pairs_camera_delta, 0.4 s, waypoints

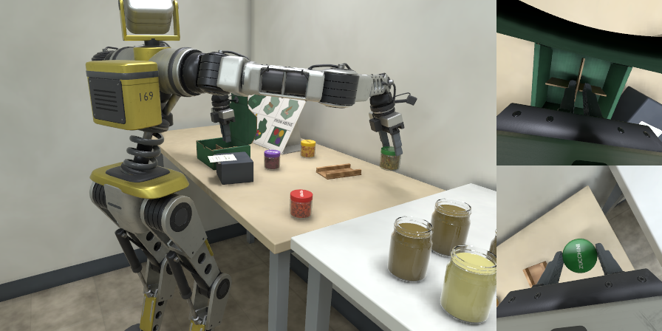R 450 -54 1129, 34 87 36, 19 31 -93, 59. L -85 -107 1426, 13 91 39, 48 28 -83, 15. Base. Camera 1250, 0 -95 -32

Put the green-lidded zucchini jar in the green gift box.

R: position x=-146 y=-25 z=+22 rotation rx=+0.2 ry=+5.4 rz=+2.3 grip=-16 | L: position x=-32 y=-73 z=+34 rotation rx=-0.4 ry=+19.3 rz=+5.6 grip=+3
